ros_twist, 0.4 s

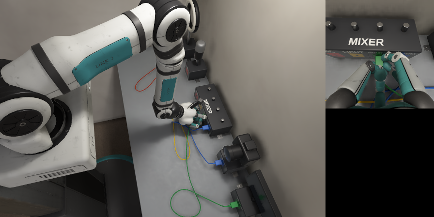R 571 147 47, 74 3 -67, -52 -61 -60, 19, tips 0 16 125, 18 -6 146, 10 11 143, 13 -17 90, -14 -7 144. Base. Camera 291 -268 936, 11 49 -87, 97 -23 0

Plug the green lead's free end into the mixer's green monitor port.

twist: {linear: {x: 0.013, y: 0.000, z: 0.001}, angular: {x: 0.00, y: 0.00, z: 0.00}}
gripper: {position: 0.004}
thumb: {thumb_x: 0.000, thumb_y: 0.000, thumb_z: 0.000}
index: {index_x: 0.001, index_y: -0.001, index_z: 0.004}
middle: {middle_x: 0.000, middle_y: 0.000, middle_z: 0.000}
ring: {ring_x: 0.000, ring_y: 0.000, ring_z: 0.000}
little: {little_x: 0.000, little_y: 0.000, little_z: 0.000}
cmd_vel: {linear: {x: 0.000, y: 0.000}, angular: {z: 0.000}}
